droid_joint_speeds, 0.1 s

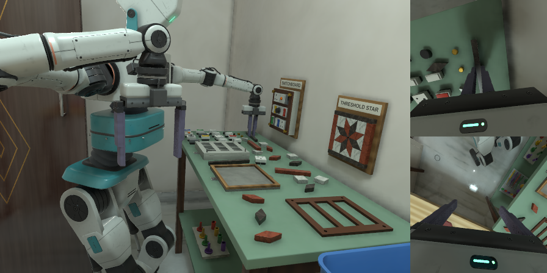R joints 121 83 -101 133 -74 102 -90, 300 -330 181, 0 0 -100, 63 78 0, 128. L joints 88 71 -105 40 103 -78 -98, 403 707 22, 0 0 -100, 90 43 0, 14. Torso joints 342. Base. Camera 593 -890 392, -27 93 -25, 95 30 6

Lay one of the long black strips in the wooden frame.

[0.00, -0.01, 0.00, 0.00, 0.00, 0.00, 0.00, 0.00, 0.15, 0.04, 0.05, 0.05, -0.13, -0.15, 0.02, 1.00, 0.000, 0.000, 0.000, 0.00]
